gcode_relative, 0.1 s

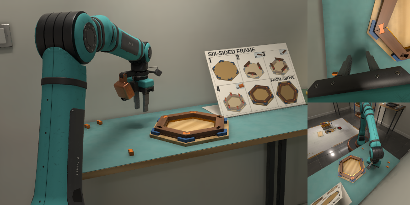R 760 -246 74, 4 3 -100, -79 -62 -5, 42. Camera -580 -197 455, 96 -7 -26, -9 -99 -6

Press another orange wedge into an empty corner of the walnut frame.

G91 G1 X6.7 Y21.4 Z0.0 A0.4 B-0.6 C-1.3 S41.5
